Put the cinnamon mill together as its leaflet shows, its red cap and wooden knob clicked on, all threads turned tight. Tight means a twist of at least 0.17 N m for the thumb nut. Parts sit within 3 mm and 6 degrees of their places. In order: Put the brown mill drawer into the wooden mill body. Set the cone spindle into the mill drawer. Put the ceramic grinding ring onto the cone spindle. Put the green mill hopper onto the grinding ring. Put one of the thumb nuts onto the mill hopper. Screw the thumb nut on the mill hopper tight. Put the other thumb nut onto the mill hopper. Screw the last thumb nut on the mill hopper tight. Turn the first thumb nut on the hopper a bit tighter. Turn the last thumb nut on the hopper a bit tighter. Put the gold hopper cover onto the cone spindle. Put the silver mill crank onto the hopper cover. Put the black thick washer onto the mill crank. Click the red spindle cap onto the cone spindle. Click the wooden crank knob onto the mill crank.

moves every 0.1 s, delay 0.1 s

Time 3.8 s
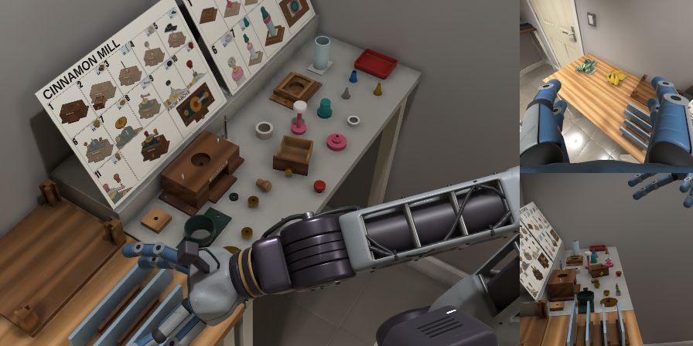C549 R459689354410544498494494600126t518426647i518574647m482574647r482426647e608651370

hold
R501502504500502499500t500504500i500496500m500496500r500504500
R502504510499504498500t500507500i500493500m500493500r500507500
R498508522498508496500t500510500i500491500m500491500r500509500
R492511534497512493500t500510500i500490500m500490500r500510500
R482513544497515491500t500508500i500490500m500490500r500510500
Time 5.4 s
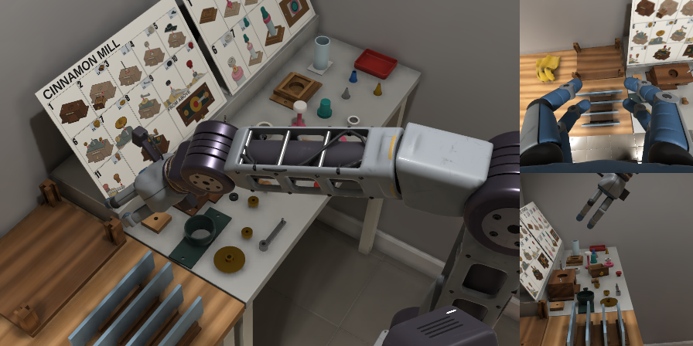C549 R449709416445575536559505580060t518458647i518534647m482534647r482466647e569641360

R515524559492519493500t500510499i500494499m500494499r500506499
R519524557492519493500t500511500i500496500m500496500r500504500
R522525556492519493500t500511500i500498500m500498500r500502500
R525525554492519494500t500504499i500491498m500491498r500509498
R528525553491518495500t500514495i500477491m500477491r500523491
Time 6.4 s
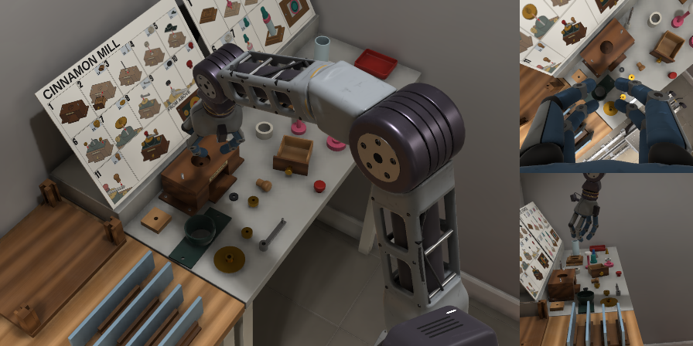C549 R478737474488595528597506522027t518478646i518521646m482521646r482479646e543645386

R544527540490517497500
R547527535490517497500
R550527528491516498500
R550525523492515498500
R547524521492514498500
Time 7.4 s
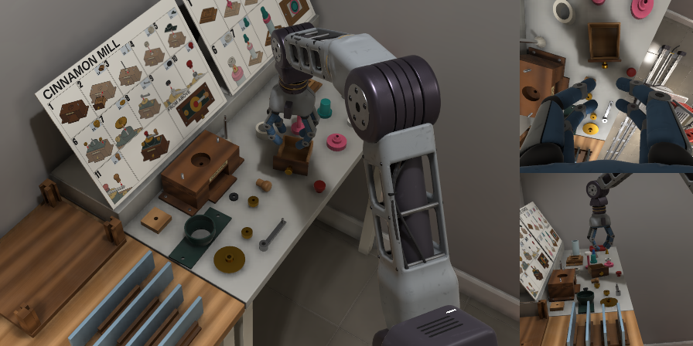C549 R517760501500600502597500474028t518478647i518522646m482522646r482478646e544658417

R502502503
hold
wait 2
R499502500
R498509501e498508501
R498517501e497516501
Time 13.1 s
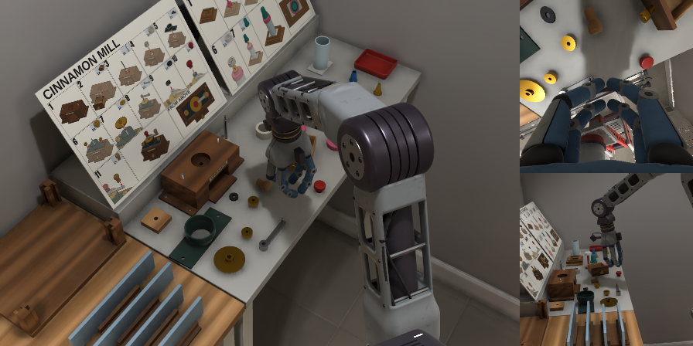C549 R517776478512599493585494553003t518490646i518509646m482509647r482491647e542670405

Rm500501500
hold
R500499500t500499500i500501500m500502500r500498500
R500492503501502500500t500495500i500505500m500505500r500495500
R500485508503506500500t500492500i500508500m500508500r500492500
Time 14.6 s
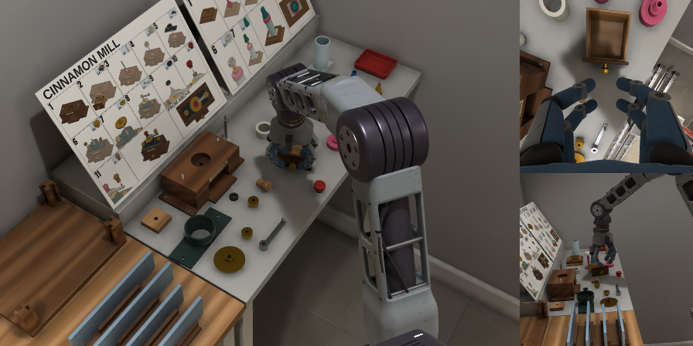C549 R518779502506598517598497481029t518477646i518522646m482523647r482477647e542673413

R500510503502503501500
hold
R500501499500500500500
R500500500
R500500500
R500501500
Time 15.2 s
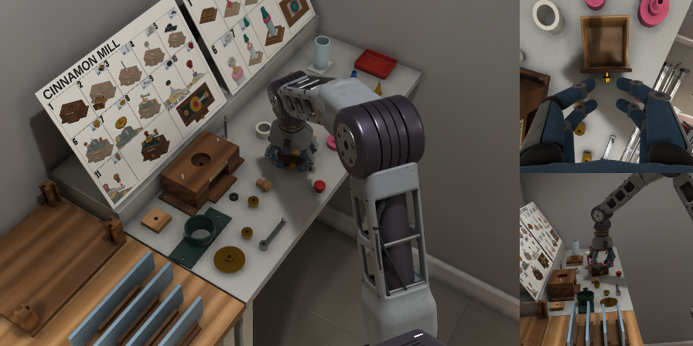C549 R518783504505598520597500475029t518477646i518522646m482523647r482477647e542674415

R500507499
R501515499
R501520500
R500520500
R500518500
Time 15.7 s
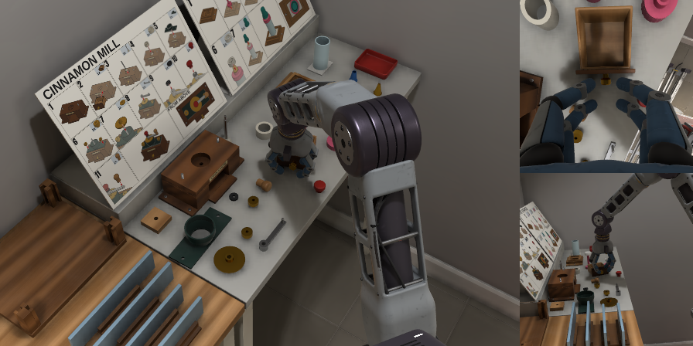C549 R518788504505598520597500475029t518477646i518522646m482523647r482477647e541675417

R500515499
R500509500
R500503500
hold
hold
Rt500501500i500499500m500498500r500502500
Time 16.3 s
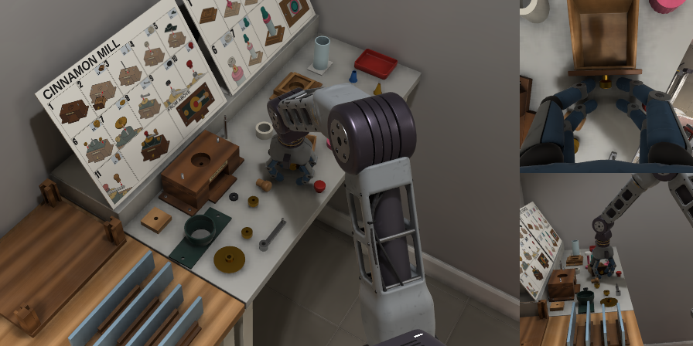C549 R518794504505598520597500475029t518477646i518522646m482523647r482477647e540677420

Rt500504500i500495500m500495500r500505500
Rt500508500i500492500m500491500r500508500
Rt500510500i500490500m500489500r500510500
Rt500505500i500495500m500494500r500505500
Rt500499500i500500499m500495500r500505500
Rt500511495i500483492m500485493r500515493
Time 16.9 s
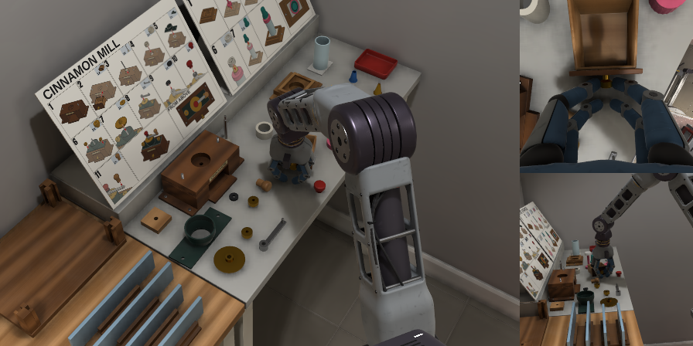C549 R518794504505598520597500475014t518485647i518516647m482513647r482487647e540677419

Rt500523488i500467482m500470482r500530482
Rt500532480i500457470m500462470r500538471
Rt500531481i500458471m500466474r500534475
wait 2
R500497500
R500495500
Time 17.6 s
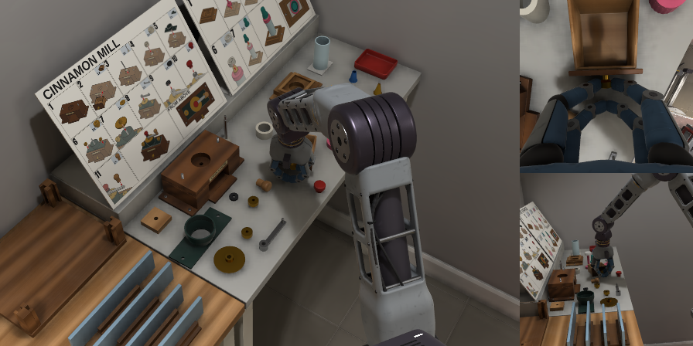C549 R518794504505598520597500475010t518487645i518513645m482504643r482495643e540677420

R500492500
R500490500
R500487500
R500487500
R500491500
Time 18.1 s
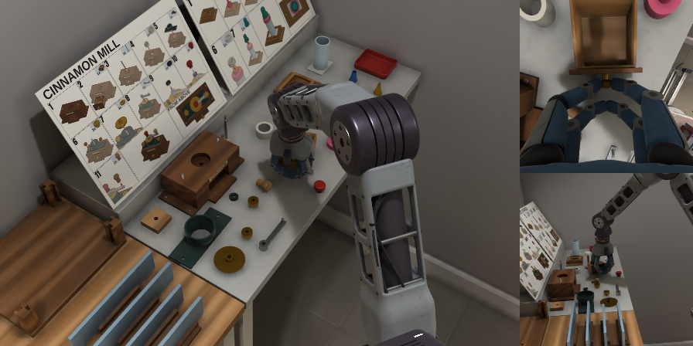C549 R518791504505598520597500475010t518487645i518513645m482504643r482495643e541676418

hold
hold
hold
R502496499500499500500
R505492496500497500500
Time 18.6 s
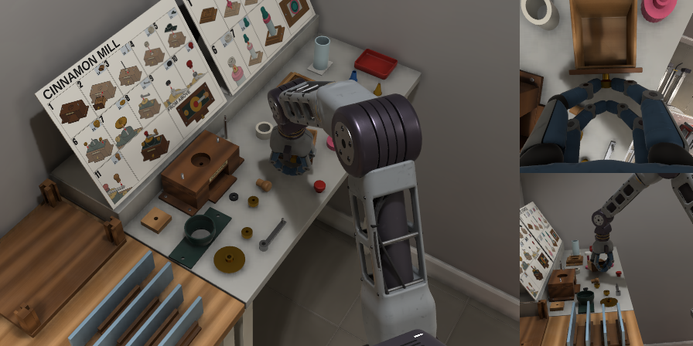C549 R518788504505598520597500475010t518487645i518513645m482504643r482495643e541675417

R513488486499490499500
R518487476497482498500
R516484469496475497500
R508486466495471497500
R499487466495469497500
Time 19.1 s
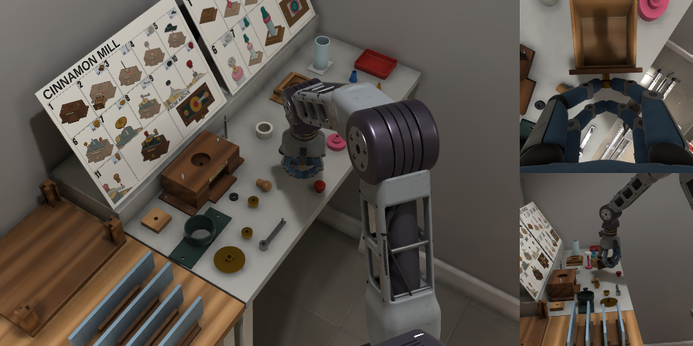C549 R524782495503598518600497498010t518487645i518513645m482504643r482495643e546670408

R492489468495469497500
R484491471495469498500
R478494474495468499500
R471497481495469499500
R466499488496470499500
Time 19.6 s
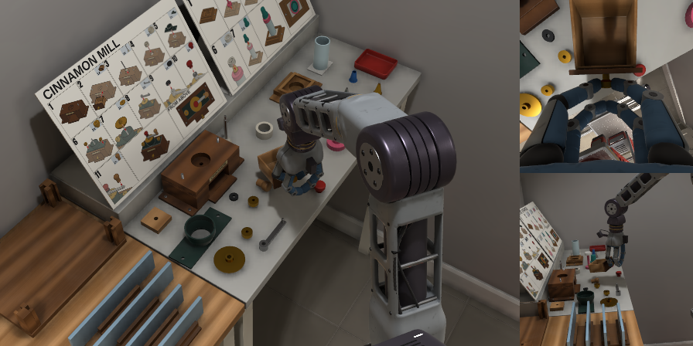C549 R519777479499599510586495551010t518487645i518513645m482504643r482495643e547666397

R463503498497474500500
R466506505497478501500
R477510507498486501500
R489512504
R497509502
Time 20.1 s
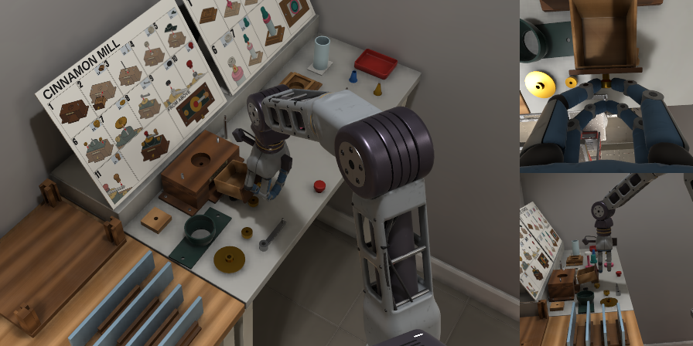C549 R502779478497600504557498582010t518487645i518513645m482504643r482495643e541669402

hold
hold
hold
R500505501500500500500
R500510502499500499500
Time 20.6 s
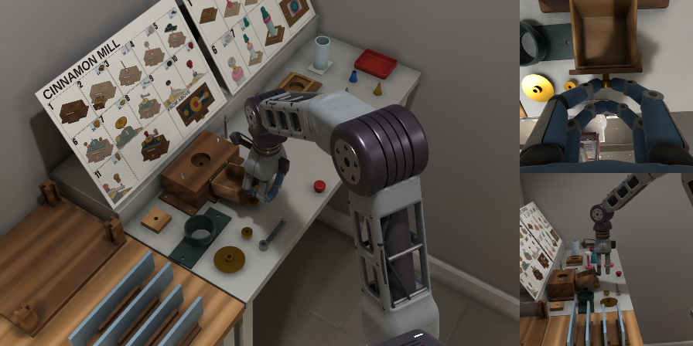C549 R501781478497600504556499583010t518487645i518513645m482504643r482495643e540669404

R498511503
R496507504
R494504504
R493502504
R492502504500500501500
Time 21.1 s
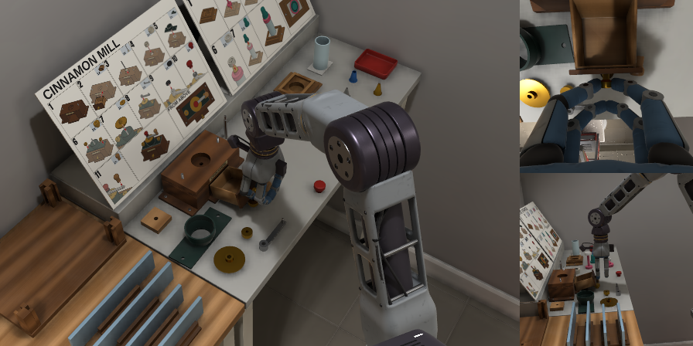C549 R500785480498600503556499583010t518487645i518513645m482504643r482495643e538671407

R493503505501500502500
R494505504502500504500
R496505503503500505500
R497503502
hold
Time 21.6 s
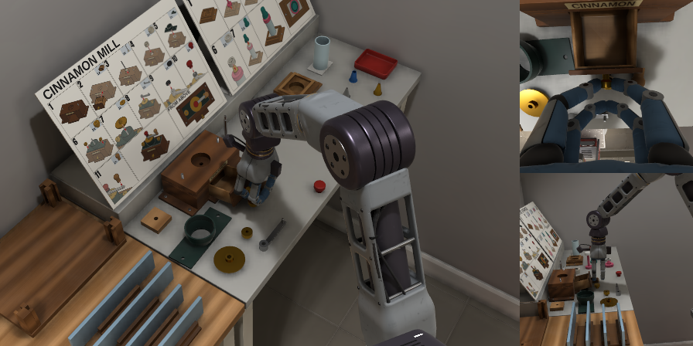C549 R497787482494600505556499583010t518487645i518513645m482504643r482495643e537672409

hold
hold
R497503502502500502500
R493507505503499503500
R487508508502499503500
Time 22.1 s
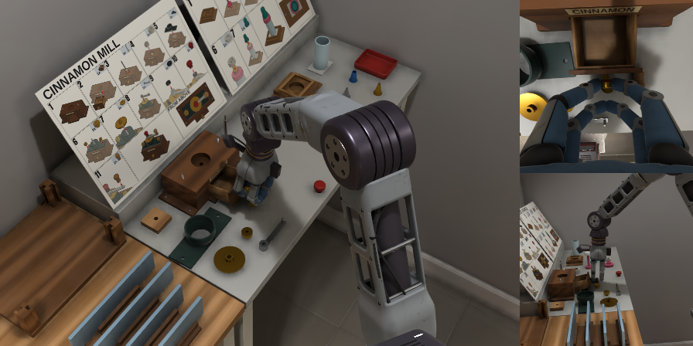C549 R496788483491599508556499583010t518487645i518513645m482504643r482495643e537672409

R483507511501500502500
R481507512502500503500
R482508512503500505500
R483506511504500506500
R485504510503500505500
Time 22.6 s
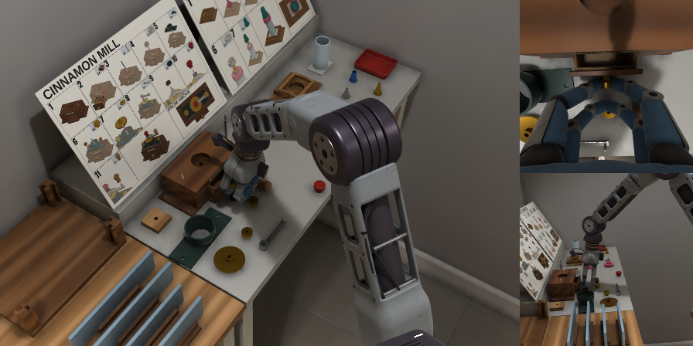C549 R487792489485598511556499583010t518487645i518513645m482504643r482495643e533675414

R491501506502500503500
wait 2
Rt500524488i500466481m500473483r500526483
R499501501t500508496i500487495m500490495r500510495
Rt500499500i500500501m500500501r500500501
Ri500501500m500500499r500499500
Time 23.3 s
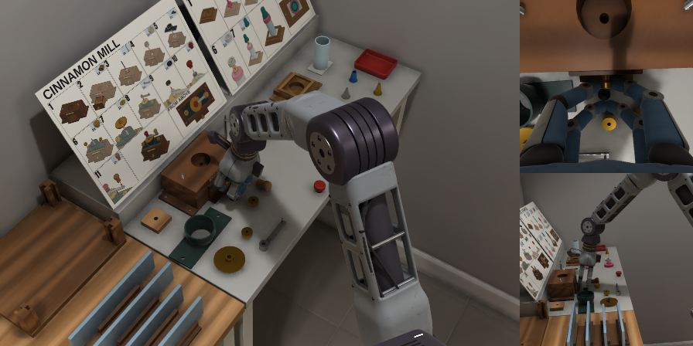C549 R484792491481597514556499583012t518486646i518514646m482505643r482494643e532676415

Rm500500499
Rt500500499i500500499m500500499r500500499
Rt500498500i500502500m500502500r500498500
Rt500496500i500503500m500503500r500497500
Ri500503500
Rm500506501r500494501
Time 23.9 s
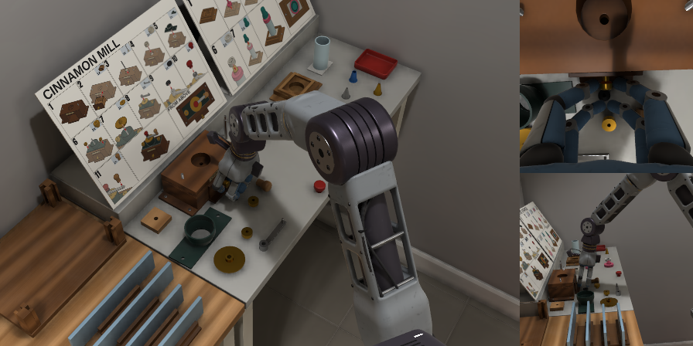C549 R483793491481597514556499583020t518482646i518518646m482509643r482491643e532676415

R500498499m500509502r500492502
R502491498t500499500i500501500m500509502r500492502
R504481498t500499501m500507502r500494502
R504469503
R503460510500501501500r500498501
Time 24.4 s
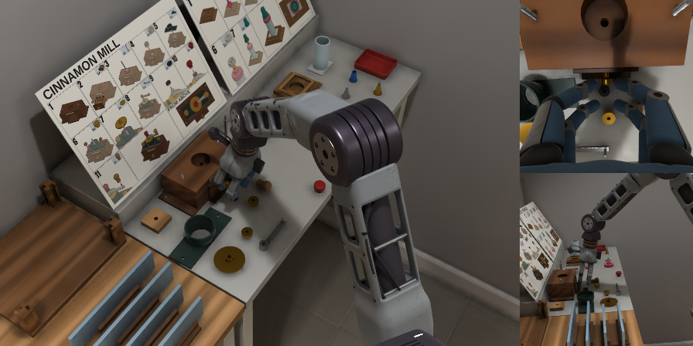C549 R484787490481597514556499583024t518480646i518520646m482519646r482481646e533675413

R501458523499502501500
R499460536499502502500
R496467546499502502500r500499500
R496472551500502502500
R495481553500502502500
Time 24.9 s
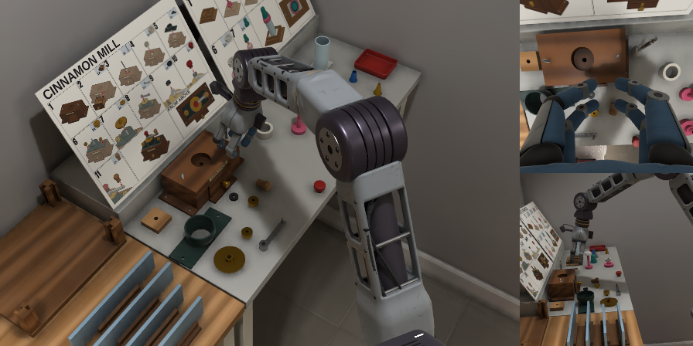C549 R484767507479597514558502581024t518480647i518520646m482520646r482480646e535676415

R496487551500502502500
R496499543500502502500
R497508532
R498514518500501501500
R499514507
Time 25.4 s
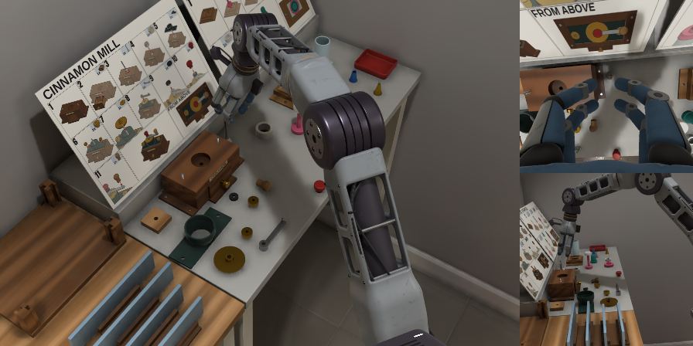C549 R483765527477596513560504580024t518480647i518520646m482520646r482480646e532688432

R499509501
hold
hold
R500500500
R500501500t500502500i500499500m500499500r500501500
R501507501503498501500t500502499i500498499m500498499r500503499
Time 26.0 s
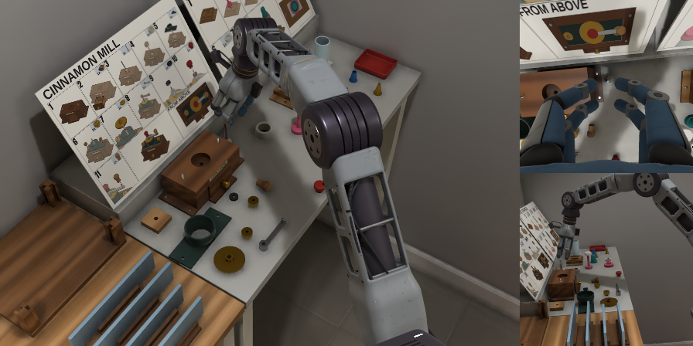C549 R482768529476596514561504579024t518480647i518520646m482520646r482480646e531690434

R502515501505496503500t500506498i500493498m500492498r500508498
R502519501505495503500t500501500i500499500m500499500r500502500
R501520501504496503500t500502500i500498500m500498500r500502500
R500519501t500498501i500502501m500503501r500498501
R501517500i500502501m500502501r500498501
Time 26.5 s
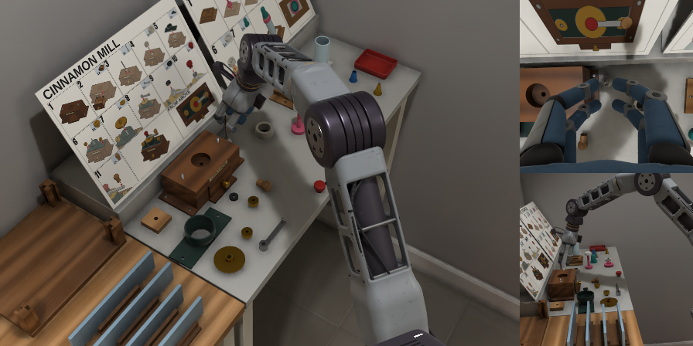C549 R482776529472594518556501583017t518483646i518516645m482516646r482484646e533689434

R500511500
Ri500501501
R500500500
hold
Rt500501500i500498500m500499500r500502500
Rt500504500i500495500m500495500r500505500
Ri500495500
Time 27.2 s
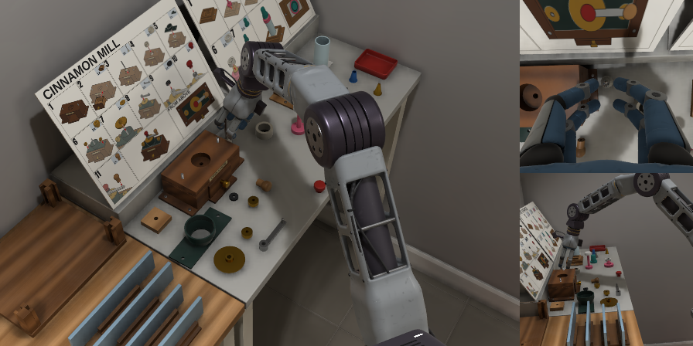C549 R483780530471594519556501583020t518482646i518518647m482518646r482482647e532690435

Rt500504500i500495500m500495500r500505500
Rt500504500i500494500m500495500r500505500
Rt500504500i500494500m500495500r500505500
Rt500504500i500494500m500495500r500505500
Rt500499500i500499499m500495500r500505500
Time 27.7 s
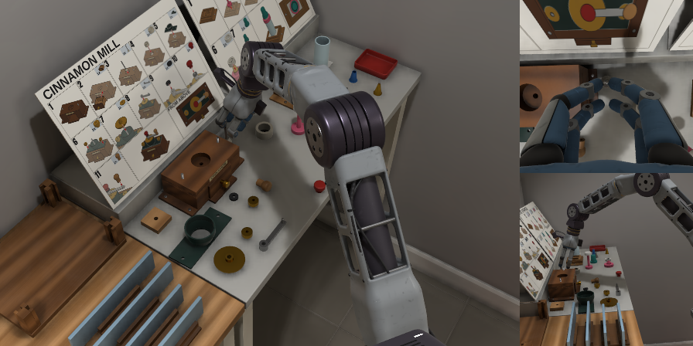C549 R483780530471594519556501583007t518488646i518511647m482511647r482489647e532690435

Rm500495500r500505500
Rt500504498i500493497m500496498r500504498
Rt500509497i500488496m500492495r500508495
Rt500511496i500484494m500488493r500512493
hold
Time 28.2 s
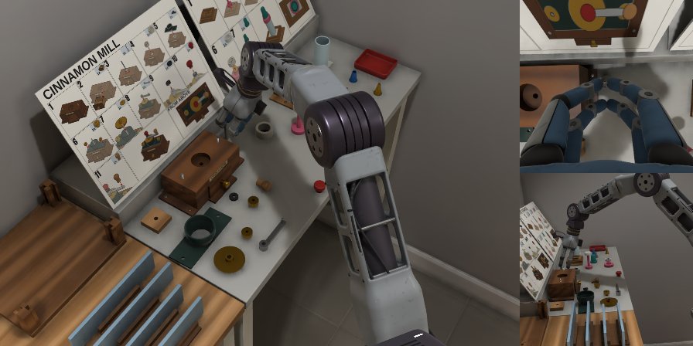C549 R483780530471594519556501583004t518489646i518509647m482506646r482494646e532690435

Ri500485493
hold
hold
R500496500
R500489500
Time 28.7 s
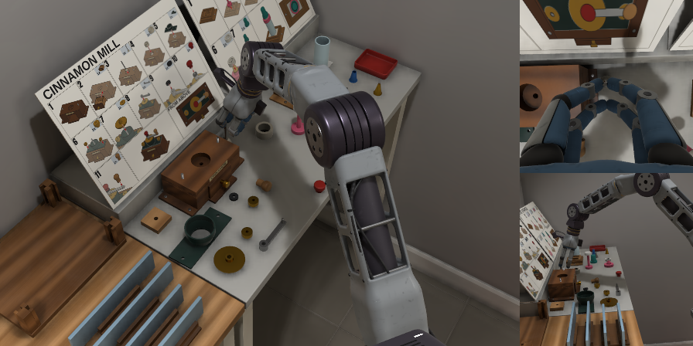C549 R483780530471594519556501583003t518489646i518508647m482506645r482494646e532690435

R499476499501502500500
R498466496500506500500
R494456487500513500500
R488454476499520499500
R481459462500522500500
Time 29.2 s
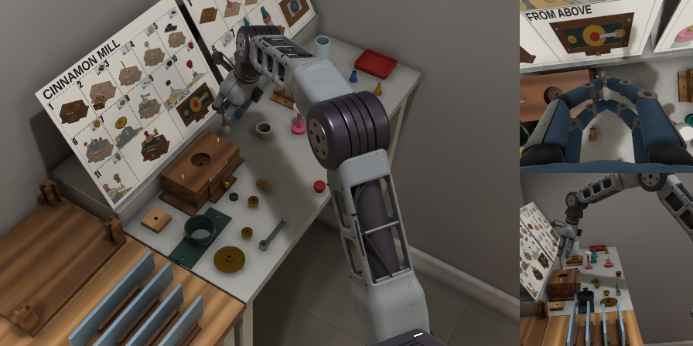C549 R481765526474594522566501575003t518489646i518508647m482506645r482494646e533685429

R477472453500521500500
R476486448500514500500
R476500451500506500500
R483515464
R490523479
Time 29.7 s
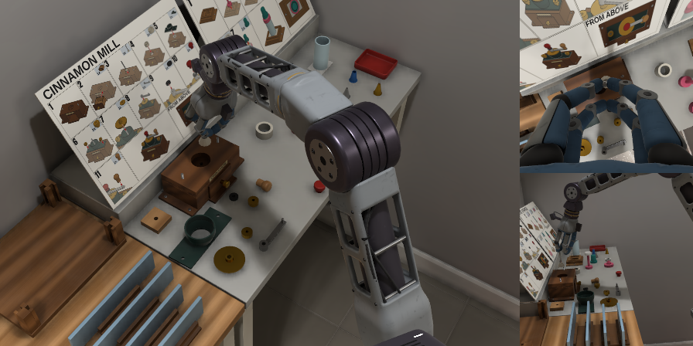C549 R470756503480594528582500557003t518489646i518508647m482506645r482494646e532674409

R496524491
R499519497
R500511500
hold
hold
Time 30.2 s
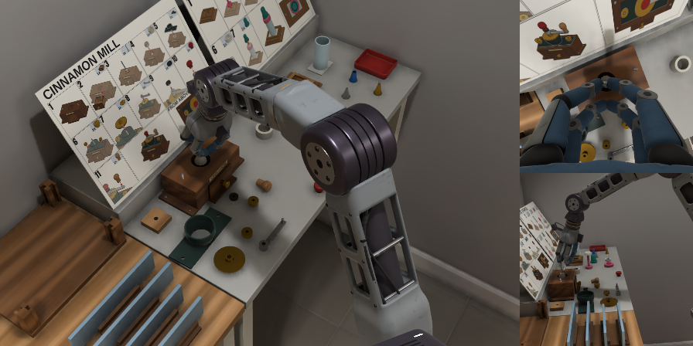C549 R468765499480594528582501557003t518489646i518508647m482506645r482494646e530674408

hold
hold
R501500499501501501500
R501501497503501501500
R502502497503500501500
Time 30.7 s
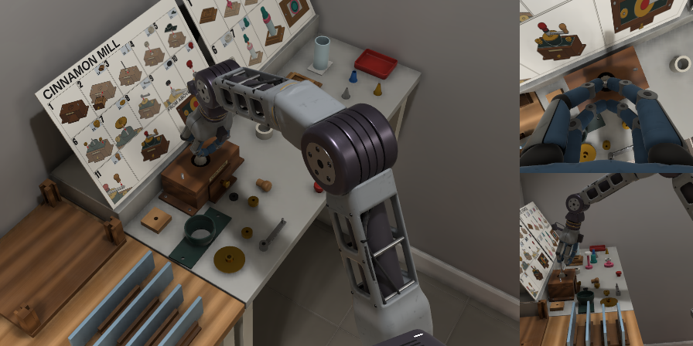C549 R468765499479593529583501556003t518489646i518508647m482506645r482494646e530674408

R501504498502500501500
R501504499501500501500
R500503499
R500503500
R500503500
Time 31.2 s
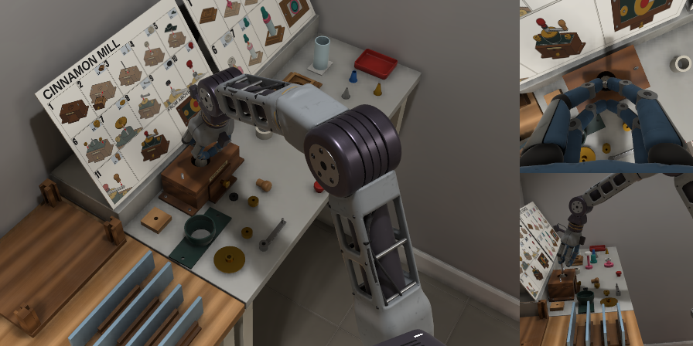C549 R469766498478592532583500556003t518489646i518508647m482506645r482494646e531673406

R500503500
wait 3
Rt500507497i500489495m500492496r500508496
Rt500502499i500496499m500497499r500503499
Rt500499500i500501500m500501500r500499500
hold
Ri500501500m500501500r500499500
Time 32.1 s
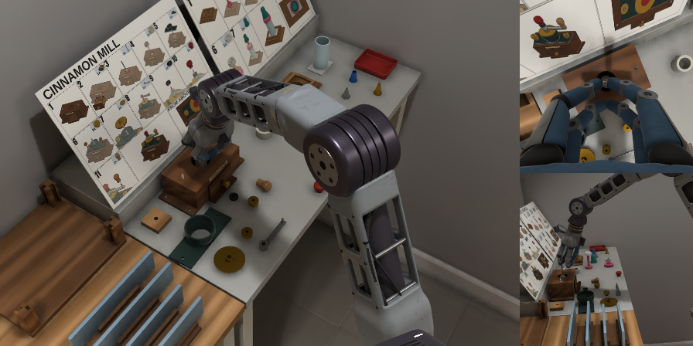C549 R468768498478592532583500556005t518488647i518509647m482507646r482493646e531673407

Rt500499500
Rt500497500i500503500m500503500r500497500
Rt500493500i500509499m500508500r500491500
Rt500491499i500511499m500512500r500488500
Rt500490500i500512500m500514501r500486501
Rt500489500i500511500m500514501r500487501
